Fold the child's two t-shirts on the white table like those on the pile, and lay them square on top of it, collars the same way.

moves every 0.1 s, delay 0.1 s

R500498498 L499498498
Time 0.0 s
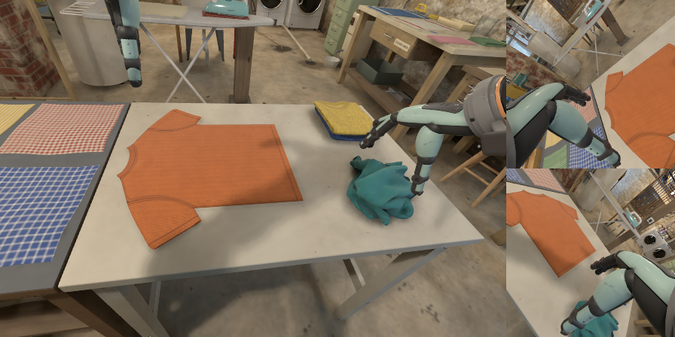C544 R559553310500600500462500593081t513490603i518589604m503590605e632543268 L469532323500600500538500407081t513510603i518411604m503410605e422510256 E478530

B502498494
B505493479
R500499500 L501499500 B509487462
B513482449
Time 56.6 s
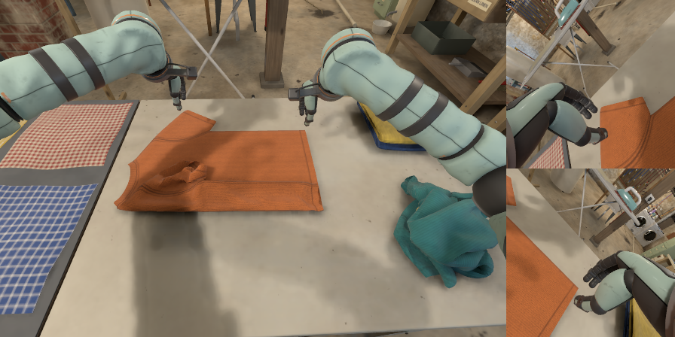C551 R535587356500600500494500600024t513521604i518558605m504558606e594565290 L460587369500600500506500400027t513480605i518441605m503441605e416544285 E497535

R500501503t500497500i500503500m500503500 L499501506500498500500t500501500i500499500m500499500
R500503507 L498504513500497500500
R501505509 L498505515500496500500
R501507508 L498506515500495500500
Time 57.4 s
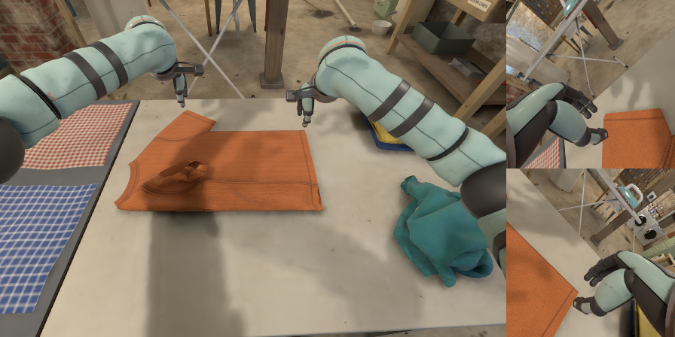C551 R536593363500600500495500600030t513518604i518560605m503561606e591568290 L458593381500600500517499401029t513481605i518440606m503440605e430549290 E497535

R501515505 L498515511501496501500
R501517504 L499517508500497501500
R501517503 L500517504500498500500
R501516501 L500516501501499500500
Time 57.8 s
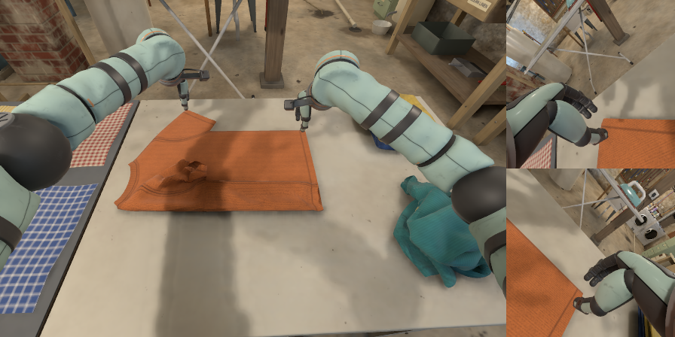C551 R536601365500600500494500600030t513518604i518560605m503561606e589571290 L457601386500600499522499402029t513481605i518440606m503440605e442553291 E497535

R500514499 L499515498
R500513499 L499513496
R500507499 L499507496
hold
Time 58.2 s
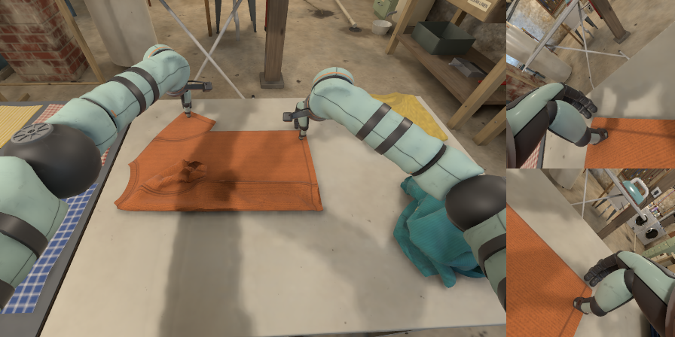C551 R536607366500600500495500600030t513518604i518560605m503561606e589574289 L457608387500600500522500403029t513481605i518440606m503440605e446555292 E497535

hold
hold
R500501499t500502501i500497500m500497500 L500501496t500498500i500504500m500503500
R500501497t500504501i500495500m500494500 L500501495t500495500i500506500m500505500
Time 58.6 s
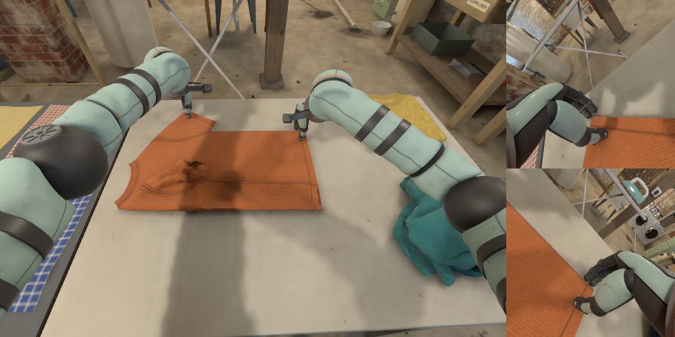C551 R536608366500600500494500600029t513519604i518560605m503561606e589574289 L457608387500600500522500403028t513480604i518440606m503440605e446556292 E497535

R500501497i500495500 L500501494i500506500m500505500
R500501497t500505500i500494500m500494500 L500501495t500496500i500506500m500505500
R500501497t500505500i500494500m500494500 L500501495t500497500i500506500m500505500
R500501497t500505500i500494500m500494500 Lt500497500i500506500m500505500
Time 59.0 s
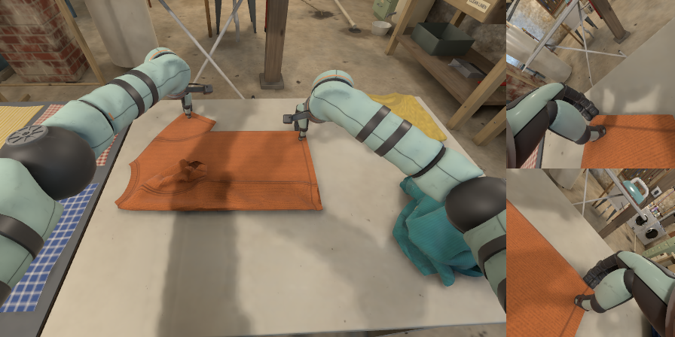C551 R536607365500600500494500600018t513523605i518554606m504554606e590574289 L458608386500600500522500403016t512475604i518448606m503446605e441556292 E497535

R500501497t500505500i500494500m500494500 L499501496t500497501i500506500m500505500
R500501497t500506500i500494500m500494500 L500501495i500506500m500505500
R500501497t500506500i500494500m500494500 L500501495t500496500i500507499m500505500
R500501497t500506499i500493499m500494499 L500501495t500495500i500507499m500506500
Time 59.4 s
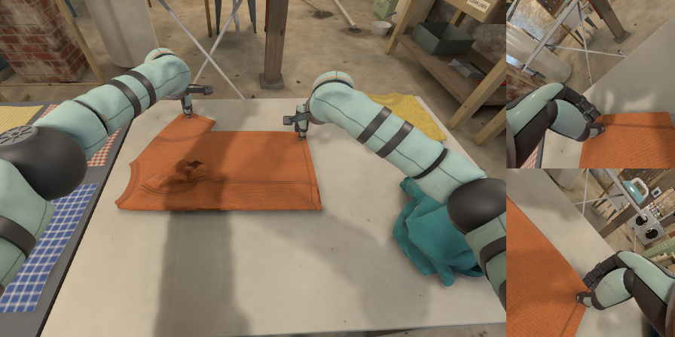C551 R536607364500600500494500600006t512528605i518547606m503546606e590574289 L458608385500600500522500403005t513471605i518454606m503452606e439556292 E497535

Rt500507499i500493498m500494499 Lt500495500i500506499m500506500
Rt500507499i500494498m500493499 Lt500496500m500506499
Rt501505499i499497499m500497499 L499501498t500499499i499503499m501503499
Rt501511497i499494498m501496497 Lt500493498i499506498m501504498
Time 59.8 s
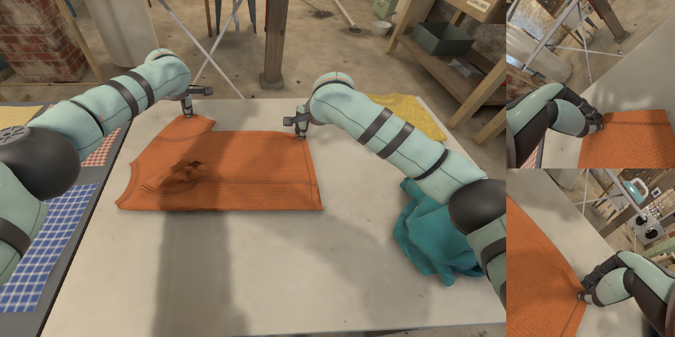C551 R536607364500600500494500600001t512530606i518544606m503543607e591575289 L458608385500600500522500403000t513469605i518458606m503458606e438556292 E497535

Rt502515495i499490496m501494496 Lt501489497i499508497m501504498
Ri499490496 Lt501486495i499510496m500505497
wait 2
Lt501487496m501505498
hold
L499500498
R501500499501500500500 L499495497502500500500
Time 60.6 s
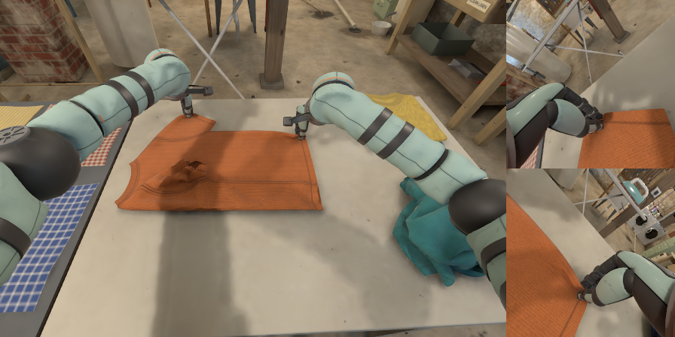C551 R536607364500600500494500600000t512530605i518543606m504544606e591575289 L458607384500600500522500403000t513468605i520458605m503459606e437556292 E497535

R501497498503500500500 L500488496503500501500
R500495497504500500500 L500483494504500501500
R500494496505500501500t501515495 L500481492504500501500t501487495e485490498
R500493496505500501500 L500481490504500501500
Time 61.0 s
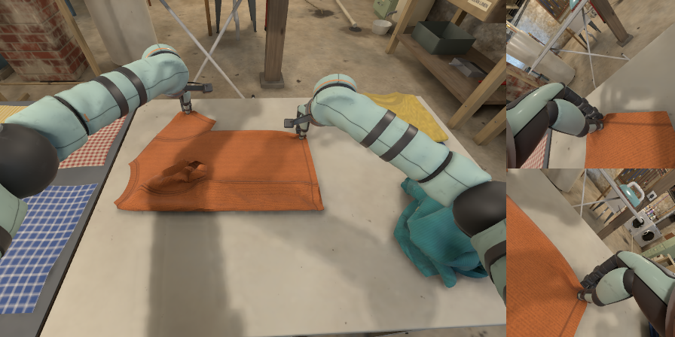C551 R537606363499600505494494600000t513530605i518543606m504543606e593575286 L458602382498600506522506403000t513468605i520458605m503458606e430552290 E497535

R500493496505500500500 L500482489505500501500
R500493495505500500500 L500482488505501500500
R500493494504500500500 L500482487504501500500
R500493494504500500500 L500482485504501501500
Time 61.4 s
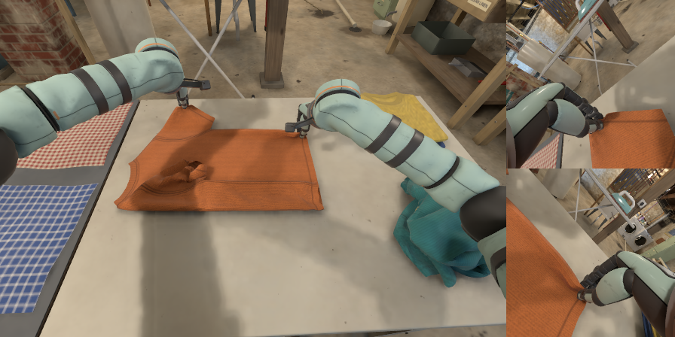C551 R537603361499599513494487599000t513530605i518543606m504543606e595576285 L458594378497599513522513403000t513468605i520458605m503459606e421548288 E497535

R501493493505500500500 L501483483504501501500
R501494493505500500500 L501484481504501501500
R500494493504500500500 L500486480504502501500
R500495492505500500500 L500488481504502501500
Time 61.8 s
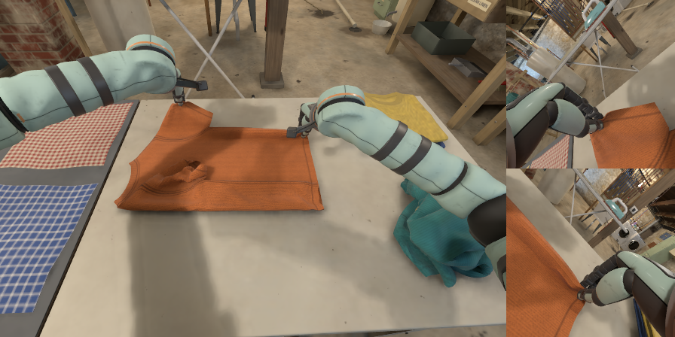C551 R537601359499598520494480598000t513531605i518543606m504543606e598577284 L458588371496598520519520404000t513468605i520458605m503459606e413545284 E497535

R500496492505500501500 L501490481505501501500
R500496492505500501500 L501491480505501500500e488495493
R501496492505500500500 L500491480505502500500
R500496492505500500500 L500491480504502501500
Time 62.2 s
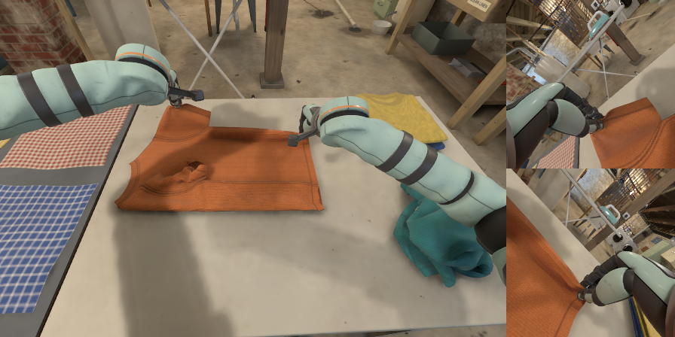C551 R537600356498596527495473596000t513531605i518543606m504543606e601579281 L459584363496596528517528406000t513468605i520458605m503459606e406543280 E497535

R500497493505500500500 L501493481504501501500
R500498493505500500500 L501495481504501501500
R500497493504500500500 L501496481504501501500
R500497493504500500500 L501496482504501500500
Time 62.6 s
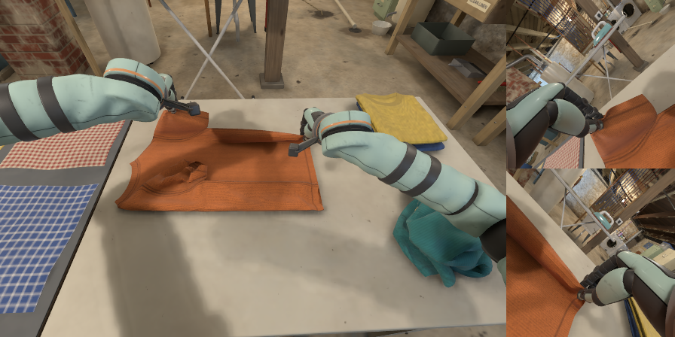C551 R537599354498594534495466594000t513531605i518543606m504543606e603580279 L459582355495594534514535407000t513468605i520458605m503459606e401543277 E497535

R501498493504500500500 L500497484503501500500
L500498491
L500498497
hold
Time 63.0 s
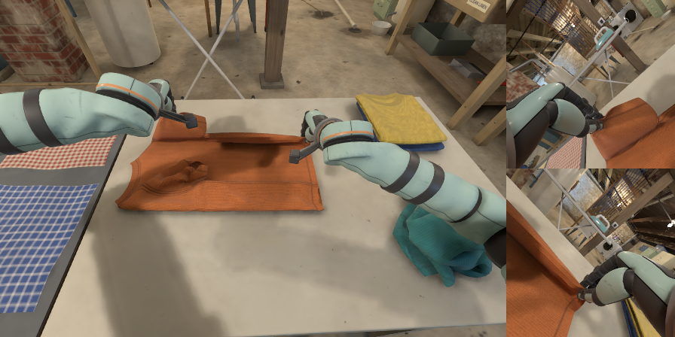C551 R537599353498593537495462593000t513531605i518543606m504543606e604581278 L459581351495593537514537408000t513468605i520458605m504459606e399543276 E497535

hold
hold
hold
hold
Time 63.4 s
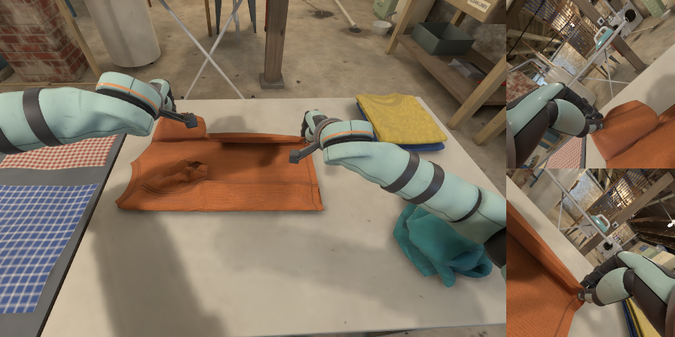C551 R537599353498593537495463593000t513531605i518543606m504543606e604581278 L459581351495593537514537408000t513468605i520458605m504459606e399543276 E497535

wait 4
R500499497499500500500 L501499493501500500500
R500499496498500500500 L501499488502500501500
R500498496498500500500 L500500486503500501500
R500498496498500500500 L500501485503500500500
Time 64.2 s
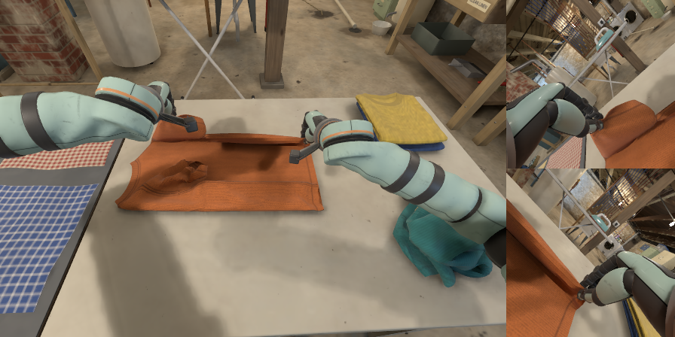C551 R537599352498593535495464593000t513531605i518543606m504543606e604581278 L459581348494592539513539409000t513468605i520458605m504459606e398543275 E497535

R500499495497500500500 L501501485503500500500e496500497
R500499495497500500500 L501502484503500500500
R500499495497500500500 L501503483503500501500
R500499495497500500500 L501503483503500501500
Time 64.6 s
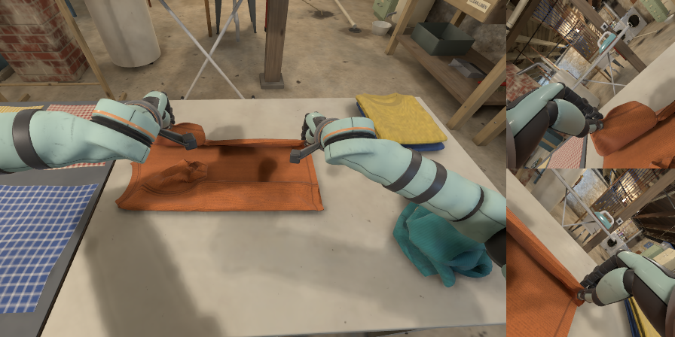C551 R537600350498595531495469595000t513531605i518543606m504543606e604581278 L460583342494590543513544411000t513468605i520458605m503459606e396544273 E497535

R501499495497500500500 L501504484503500501500
R500499495497500500500 L501504483503500500500
R500499495497500500500e500496503 L501505483502500500500
R500500495497500500500 L501507483502500501500
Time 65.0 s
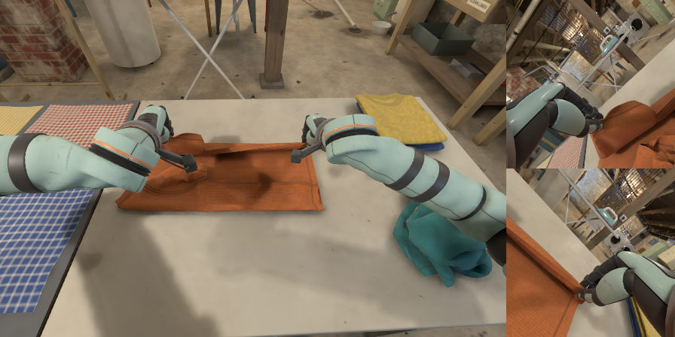C551 R537600348498596527495473596000t513531605i518543606m504543606e604580278 L460585335494588547513548413000t513468605i520458605m504459606e394547272 E497535

R500500495497500499500 L501508484503500501500
R500500495 L501508485503500500500
R500501495498500500500 L501509485502500500500e500507500
R501501495497500500500 L501510486502500500500
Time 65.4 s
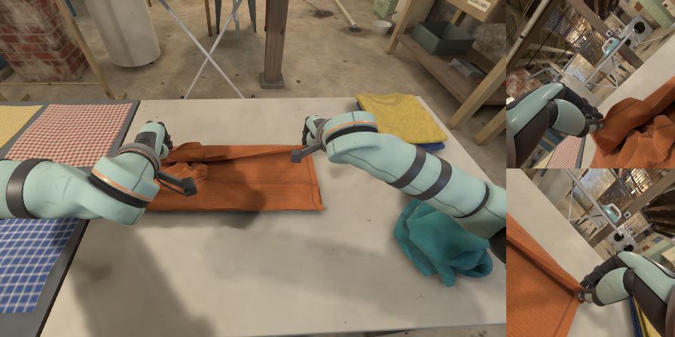C551 R538601346499597523494477597000t513531605i518543606m504543606e604579279 L460589328493586551512551415000t513468605i519458605m504459606e394550271 E497535

R501501495497500500500 L501510487502500500500
R500501496 L501509488
R500502496498500500500 L501509490501500501500
R500502496 L501509491
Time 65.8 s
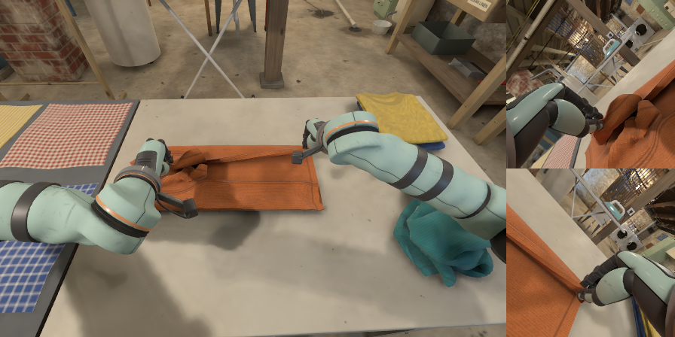C551 R538602344499598520494480598000t513531605i518543606m504543606e605579278 L461593323493585553512553416000t513468605i519458605m504459606e394555271 E497535

R500502497498500500500 L500509491501500500500
R500501497 L500508493
R500500498 L500505495
hold
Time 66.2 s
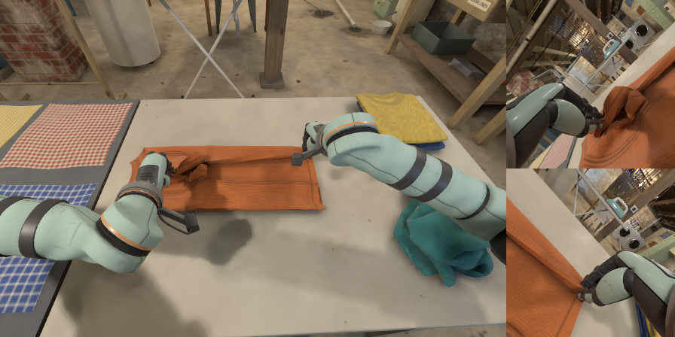C551 R538603343499598517494483598000t513531605i518543606m504543606e605579278 L461598320492584554512554417000t513468605i519458605m504459606e394559270 E497535

hold
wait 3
L500499500
hold
hold
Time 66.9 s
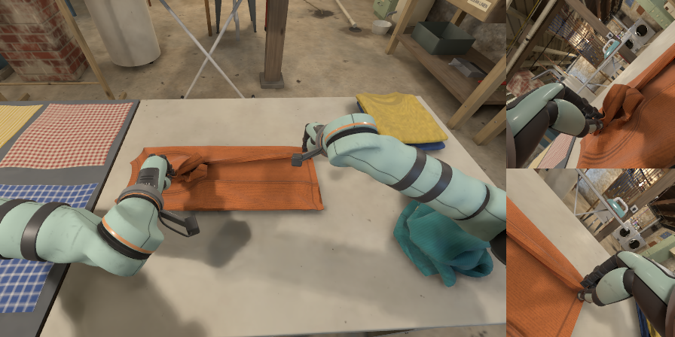C551 R538603343499598517494483598000t513531605i518543606m504543606e605580278 L461598321492584554512554417000t513468605i519458605m504459606e394559270 E497535

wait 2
R500499498499500500500 L501500497
L501503494499500500500
R500499498499500500500 L501504492498500500500e501500501
R500500498498500500500 L501504492497500500500
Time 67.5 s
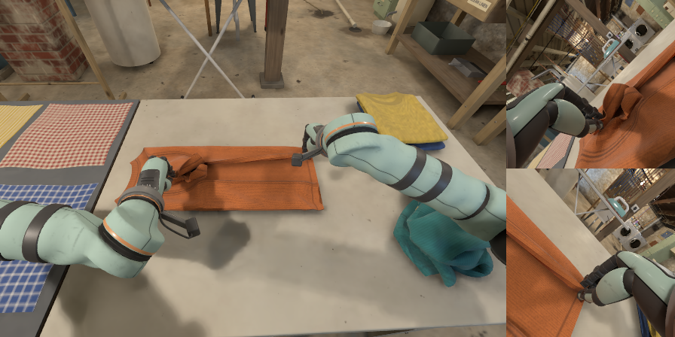C551 R538604343499599516494484599000t513531605i518543606m504543606e604579278 L461600319492585553512553416000t513468605i519458605m504459606e394559270 E497535

R500500498 L501503493
R500500498499500500500 L501504493498500499500
hold
hold
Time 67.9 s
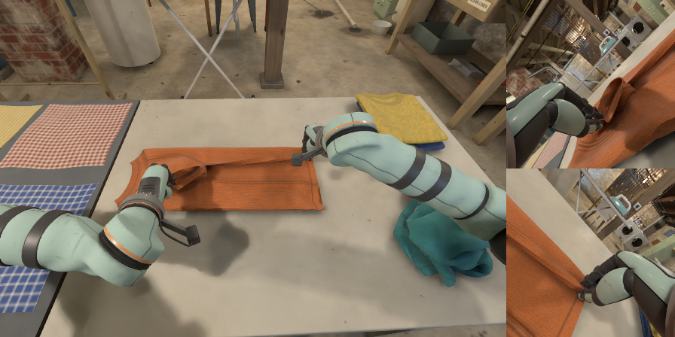C551 R538604343499599514494486599000t513531605i518543606m504543606e604579278 L461602316493586550512550414000t513468605i519458605m504459606e394560270 E497535

hold
hold
R500499498499500500500t501514495i499491496m500494497 L500498498496500500500t501488496i497508497m500504498
R500498497497500500500t501507497i499498499m500501498 L500498497493500499500t500495498i498501499m500498499
R500498496497500500500t500496499i499509500m500509499 L500498497492500499500t500505500i499491501m500489500
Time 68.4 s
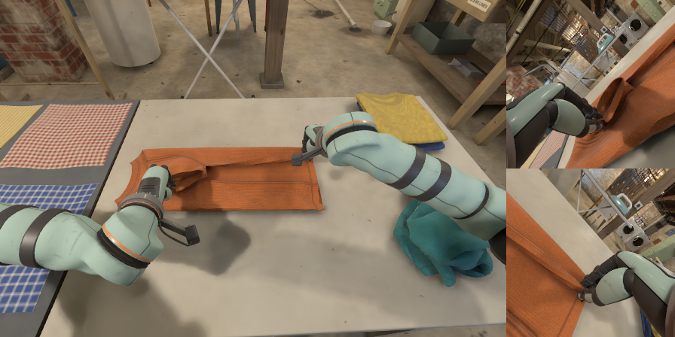C551 R538604342499599512494488599000t513531605i519543606m503543606e604579279 L461602316494589545513545412000t512468605i518458605m503458606e394559270 E497535

R501498496497500499500t500491500i500516501m500513500 L500498497491500499500t501511500i500485500m500487500
R500499496497500499500t500489500i500514499m500513500 L500498498491500499500t501511500i500483500m500486500
R500498496497500500500t500493500i500508499m500507500 L500498498492500499500m500492500
R500498496497500500500 L500498498492500499500t500503500i500495499
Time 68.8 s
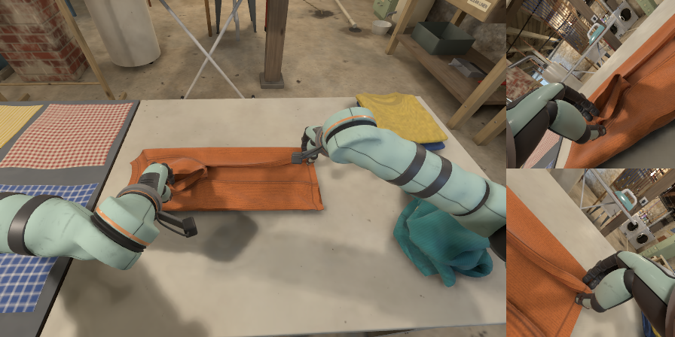C551 R538604341500600507494493600023t513522605i518558605m503557605e604578279 L461602315495594533513533407023t512478605i518443606m503443605e393555270 E497535

R500498497498500500500 L500497498492500499500
L500497498
Ri500499500
hold
